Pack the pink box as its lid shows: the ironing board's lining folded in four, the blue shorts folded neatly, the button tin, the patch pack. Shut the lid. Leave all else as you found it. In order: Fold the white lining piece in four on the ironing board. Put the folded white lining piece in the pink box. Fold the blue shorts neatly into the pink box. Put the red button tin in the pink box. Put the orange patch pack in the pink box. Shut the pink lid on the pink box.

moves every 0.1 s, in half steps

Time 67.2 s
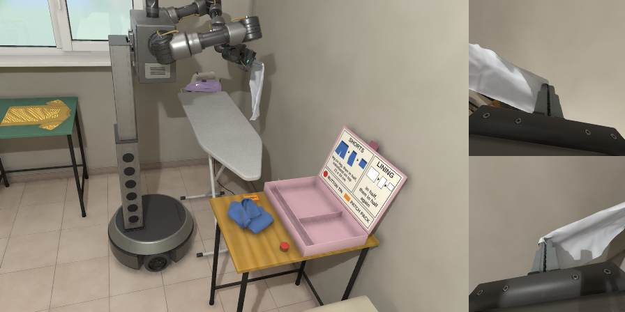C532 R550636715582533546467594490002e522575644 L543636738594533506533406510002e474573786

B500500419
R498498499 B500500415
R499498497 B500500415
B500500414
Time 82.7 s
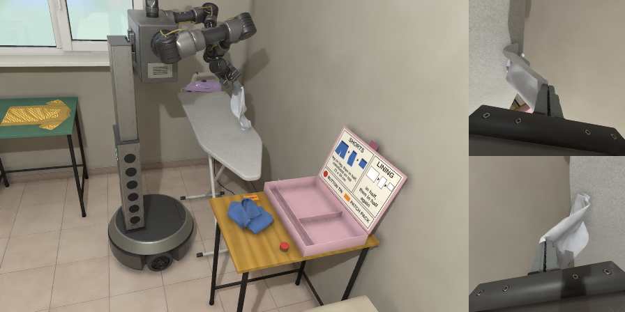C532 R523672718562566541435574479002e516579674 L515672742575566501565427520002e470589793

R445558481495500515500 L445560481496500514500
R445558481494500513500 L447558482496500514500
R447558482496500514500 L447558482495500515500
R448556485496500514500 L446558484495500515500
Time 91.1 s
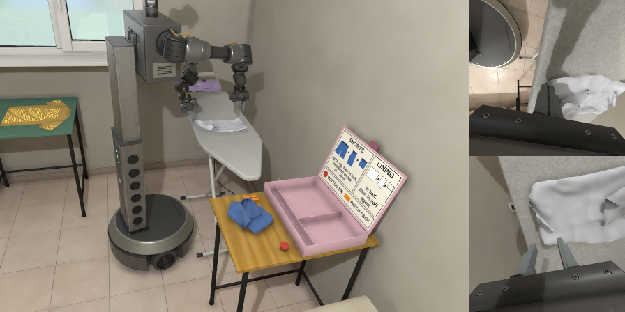C532 R526719741509600503406509467040e519616688 L458734726538592492589466531002e447647793

R516500461500508500500 L513498482500508500500 B500500523
R516500459499510502500 L513500482500508500500e515494487 B500500523
R519500458499510502500 L514500480500510500500e516492485 B500500524
R520500456500510500500 L514500478500510500500 B500500524
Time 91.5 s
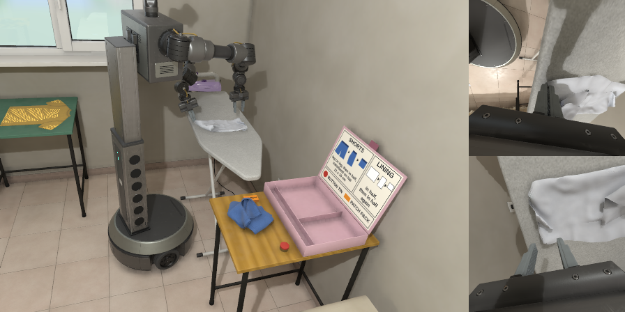C532 R526719742508600503406508467040e524615689 L458734727538592492589466532002e442646793

R520500456500508500500 L516498479500510500500 B500500524
R520500456500508500500 L514498480500510500500 B500500524
R518500455500510500500 L514498478500510500500 B500500524
R518500455498510499500 L514500478500510500500 B500500523
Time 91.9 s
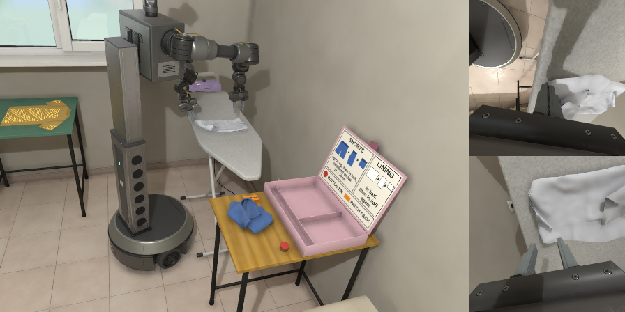C532 R526719742508600503406509466040e529615691 L458734727538592492589466531002e436645794

R520500456498510499500 L515500481500508500500 B500500523
R519500458500510500500 L514500480498508499500 B500500522
R519498458500510500500 L514500480498510499500 B500500521
R519500458500508500500e520492465 L514500480500510500500e516494483 B500500520
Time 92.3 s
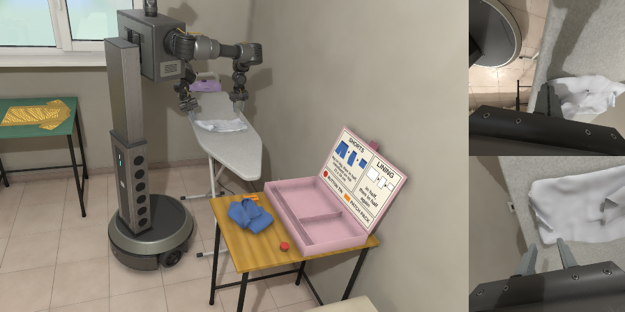C532 R526719742509600503406509467040e533615692 L458734727538592491589466531002e431645794

R517500462500508500500 L514498480500508500500e519492482 B500500519
R517500462500508500500 L511498481500508500500 B500500518
R516500465500508500500 L510500483500508500500 B500500516
R513500466500508500500 L512500483500508500500 B500500514
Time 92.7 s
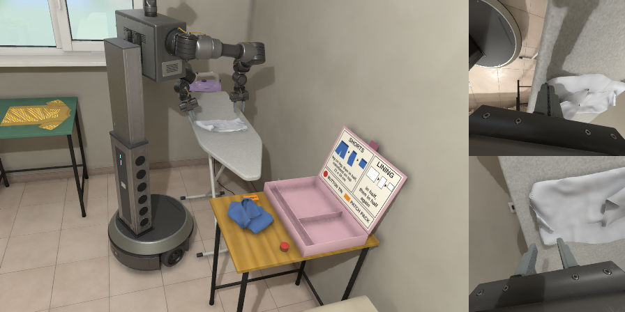C532 R526719741509600503406509467040e536614693 L459734726538592491589466531002e428644793

R512500468499506502500 L509500484500506500500 B500500513
R512498473499506502500 L508500488500506500500 B500500511
R511498476500506500500 L508500488 B500500509
R509500480 L507500490500504500500 B500500508
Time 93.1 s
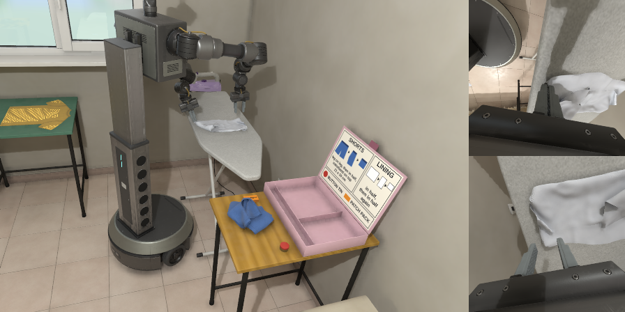C532 R527719739508600503406509468040e539614692 L459734725538592491589466530002e426644792

R508500482500504500500 L504500491500504500500 B500500506
R505500485 L505498494500504500500 B500500503
R504500486500502500500 L505498494
R504500491500502500500 L504500495501502498500
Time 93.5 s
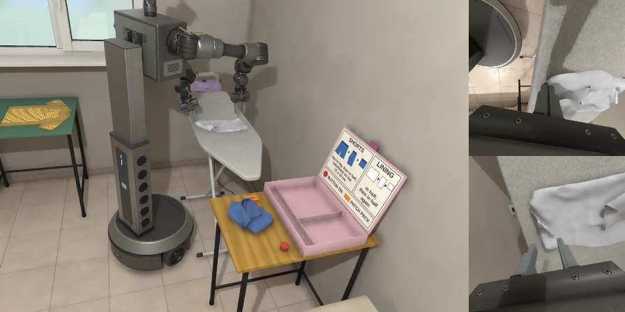C532 R528719738508600503405509469040e540614691 L460734724538592491590466529002e425644791

R503500493 L502500496
R502500496 L501500498
hold
R500500500
hold
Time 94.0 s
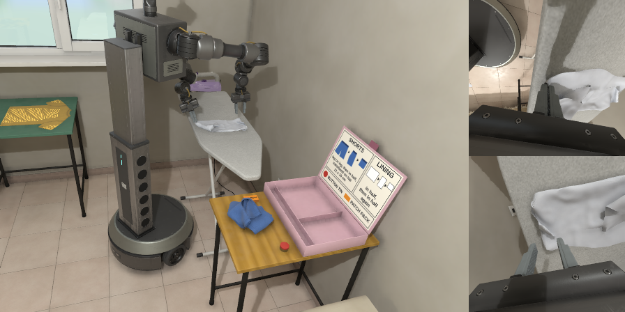C532 R528719737508600503405509470040e541614690 L460734724538592491589465528002e426644790

hold
R498502504500486500500
R497504507497472501500
R495504511497464501500
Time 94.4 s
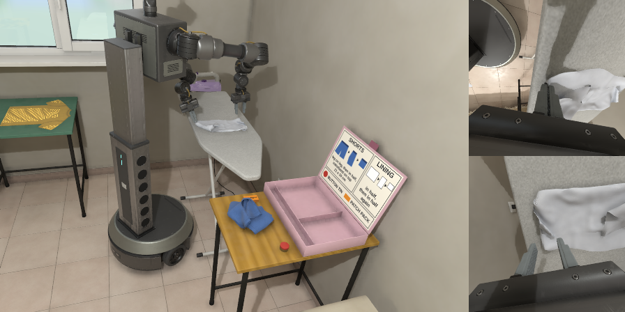C532 R528720738507600503410508457040e540614690 L460734724538592491589465528002e426644790

R495504511499464502500
R498506510499466502500
R498506510497464501500
R496506509498464499500
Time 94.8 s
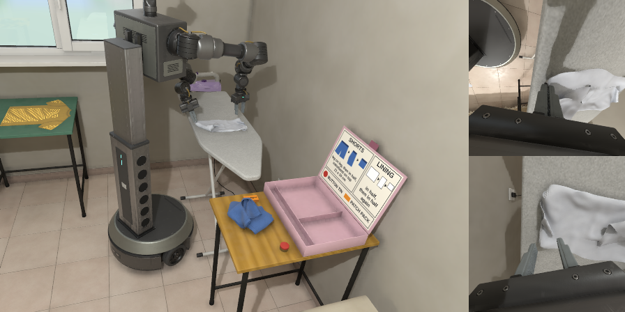C532 R527721740506600503424506435040e539613693 L460734724538592491589465528002e426644790

R496506509498466499500
R498506510497466501500
R498506510499466502497e497508503
R496506509499464502500e497512501
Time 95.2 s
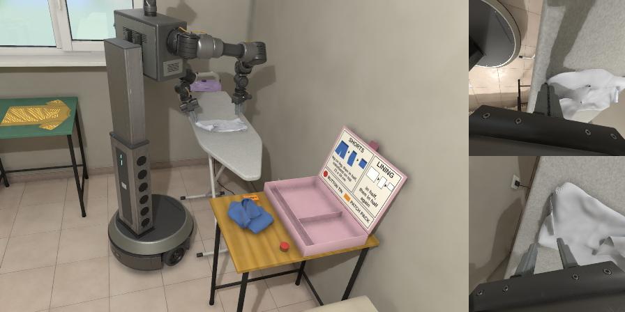C532 R526722742504600503443505418037e538614695 L460734724538592491589465528002e426644790

R496506509499464502500e494504508
R496506509497466501500
R496504509498466499500
R496504509498466499500e494506508
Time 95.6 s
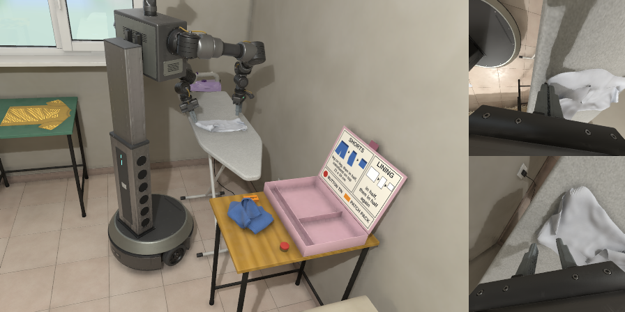C532 R526724744503600503466504406037e537614697 L460734724538592491589465528002e425644790

R495504511499464502500e497512503
R496506509499464502500
R499508508497464501500
R498506510497466501500
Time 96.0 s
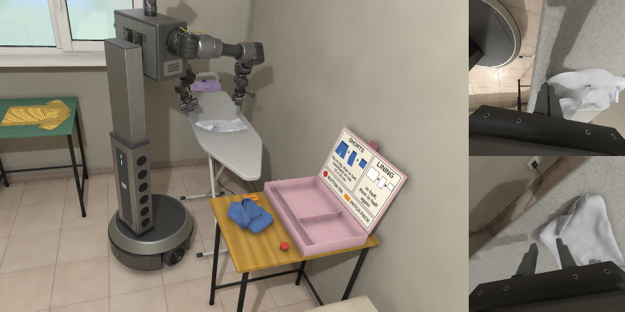C532 R525725746501600502492502400037e535616699 L460734724538592491589465528002e425644790

R496506509497466501500
R496506509499466502500e494506508
R496506509500464500500e495514506
R497506507498464499500e494516504
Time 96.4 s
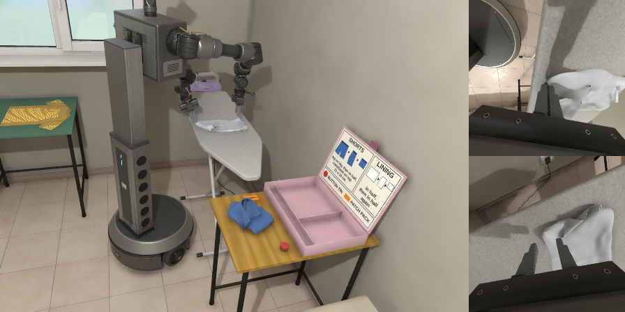C532 R524726748500600501518501402037e534617701 L460734724539592491589465528002e426644790

R497504507497468501500
R499502506499480502500
hold
hold
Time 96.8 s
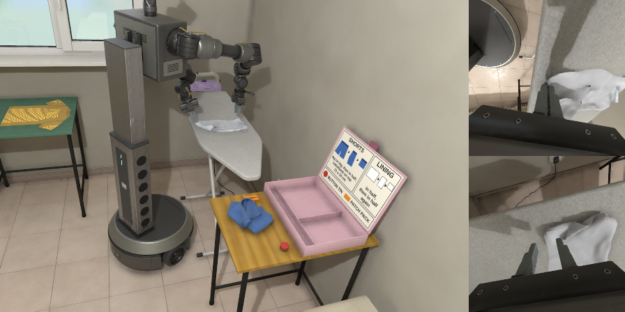C532 R524727749500600500530500405037e533618702 L460734724538592491589465528002e426644790

hold
R504534500
R508564501
R504556500
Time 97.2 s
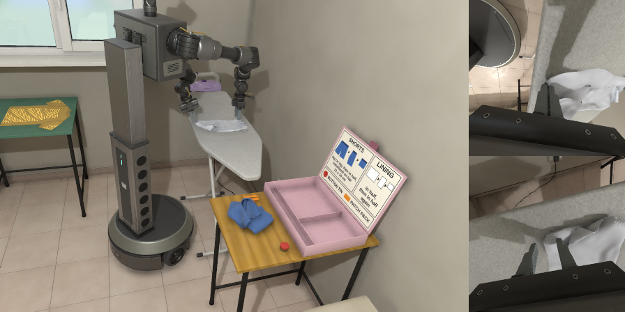C532 R525735749499600500530500405037e531623703 L460734724538592491589465528002e426644790

R504528502
R500514500501500498500
R499512497
R499508497
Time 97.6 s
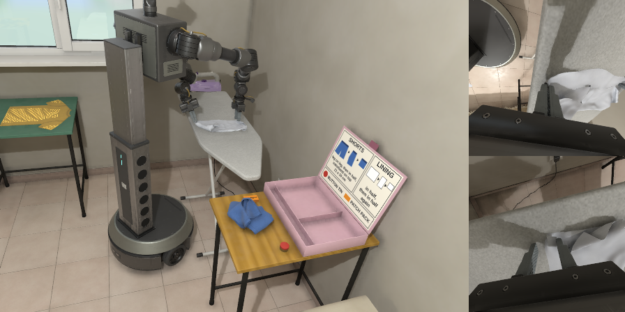C532 R525738749500600500530500405036e529627704 L460734724539592491589465528002e426644790

R500504500
hold
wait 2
R501504498500500500463
hold
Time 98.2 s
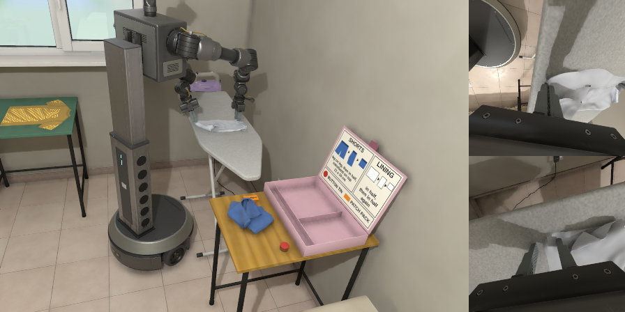C532 R525738749500600500530500405036e529627704 L460734724539592491589465528002e426644790

hold
R500504500
hold
hold
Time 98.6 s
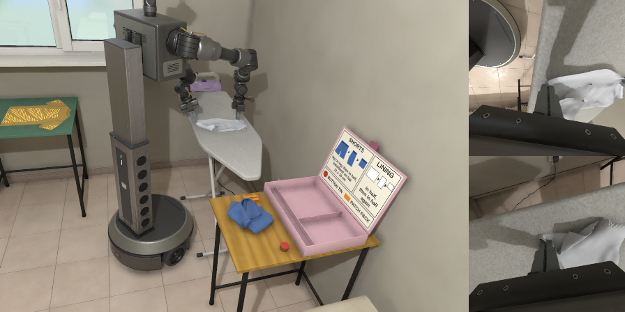C532 R526738749501600500530499405002e529627704 L460734724539592491589465528002e426644790

hold
hold
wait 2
R505478498504500502500 L504480495498500504500
R512452492505500502500 L506460492498500505500
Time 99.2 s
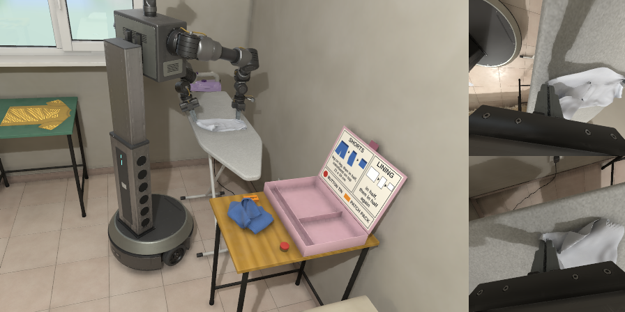C532 R526735749500600501530501405002e530626703 L460731724537592490590467529002e426643790

R520436489 L508450488499500508500
R517434486504500502500 L507450484499500508500
R517434488504500502500 L507452485499500508500
R517436488505500502500e528448467 L507450485497502507500e528456486
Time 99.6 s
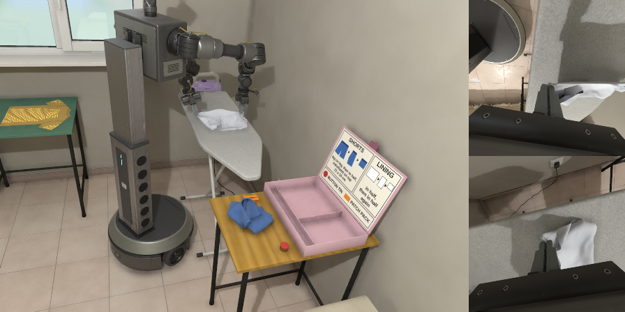C532 R530721746499600505530505405002e537615696 L462721721532594488592472529002e432636788

R518440480505502502500 L512450479e531456485
R521446468506504501500 L516450470495502502500e528462477
R523448460507504499500 L516450465496502500500
R523448458508504497500 L517448464495502498500
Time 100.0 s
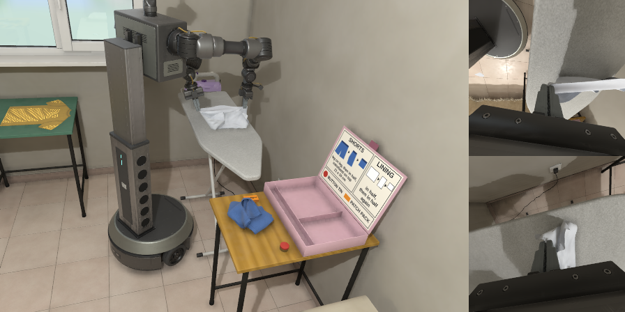C532 R534710739500600510528509404002e543606685 L465710715531594485592474529002e438628784

R523448458507504499500 L515448463495502498500
R524448461507504499500 L514448465494502499500
R522448462507504499500 L515448467494500499500
R522450462508504497500 L515450467495500498500
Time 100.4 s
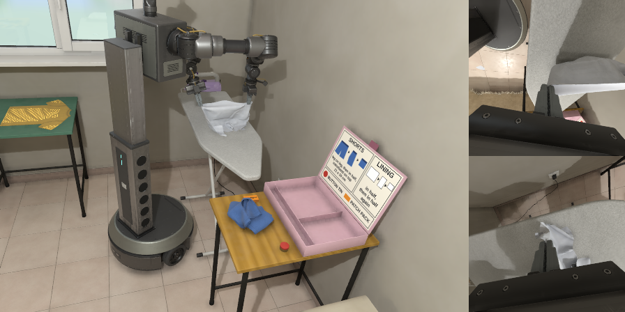C532 R539699731501599515525514404002e548599670 L468699707532593481592474529002e442621780

R524448461508504497500 L514448465495502498500
R524448462508506497500 L514448465496502500500
R520446472507506499500 L511446472496502500500
R515442481508504497500e500466452 L508444477496502500500
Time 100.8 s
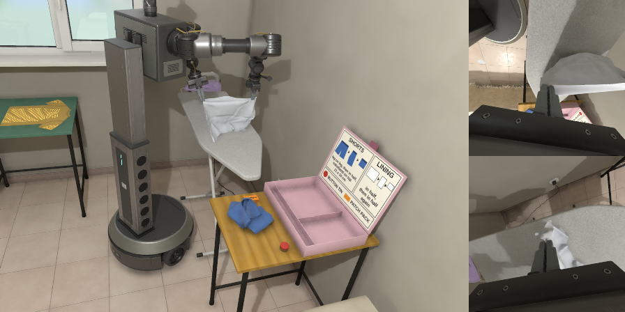C532 R543687723503598521522520404002e549593656 L472687701533592478592474529002e445614776

R513442486508504497500 L505442485496502500500
R512440488508506497500 L505442485494502499500
R512442488508506497500 L506442483
R512442488508506497500 L506442483496502500500e506450496
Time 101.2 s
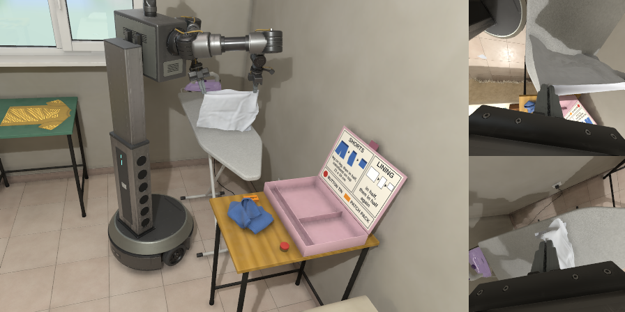C532 R545675720506596526519525405002e549587646 L473675698534591475592474529002e447605775

R514440484508506497500 L506440483496502500500e503430493
R513442486506506496500 L505444485494502499500e499432497
R508466493503504497500 L500466489
R505486502
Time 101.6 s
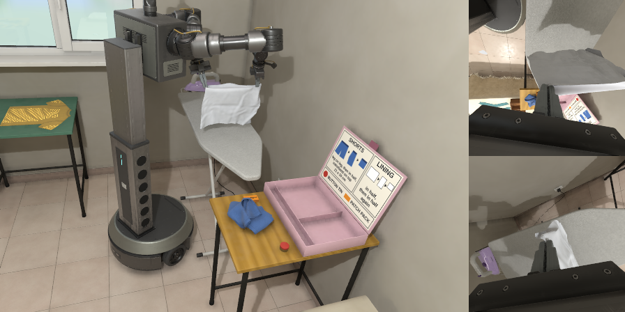C532 R546666717507595530516528405002e548583639 L474666695535589472592473529002e447593774

L497498501
R505502504501500498500
R504502502
hold
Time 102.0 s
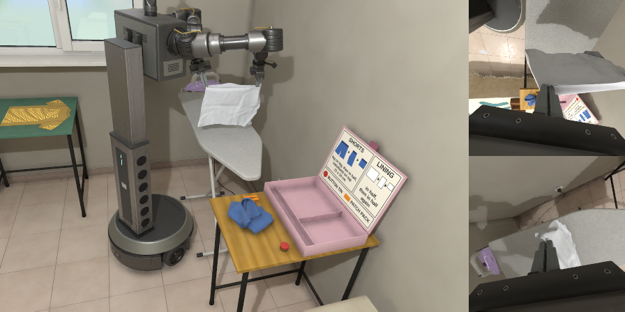C532 R547666718507595530517528406002e548583639 L475666695535589472592474529002e447593774

hold
hold
hold
hold
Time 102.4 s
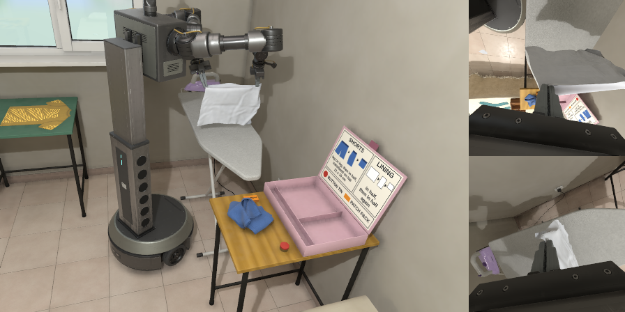C532 R546666718507595530517528406002e547583639 L475666695535589472592474529002e447593774

hold
hold
hold
hold
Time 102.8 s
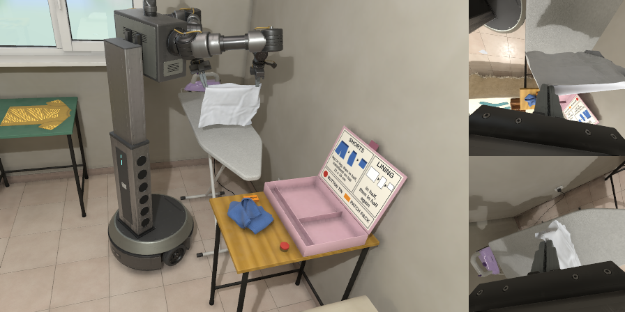C532 R547666717507595530517528406002e548583639 L475666695535589472592474529002e447593774

hold
hold
hold
hold
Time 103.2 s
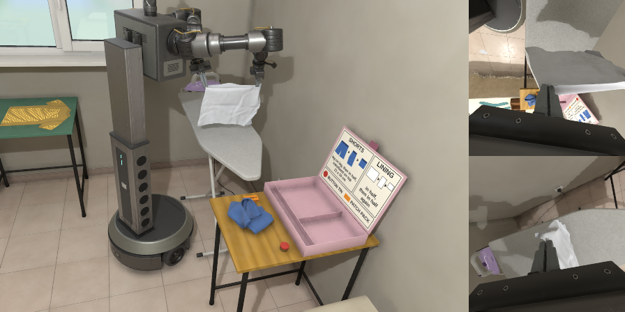C532 R547666718507595530517528406002e548583639 L475666695535589472592474529002e447593774

hold
hold
hold
hold
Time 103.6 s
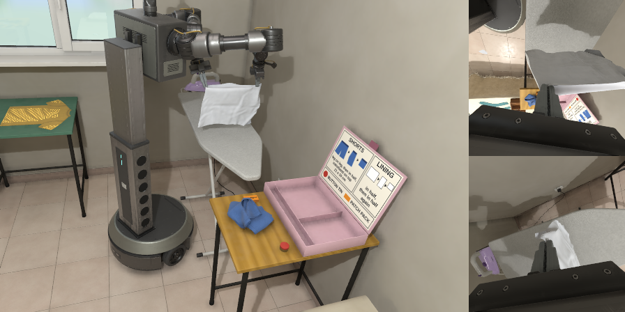C532 R547666718507595530517528406002e548583639 L475666695535589472592474529002e447593774

hold
hold
hold
hold
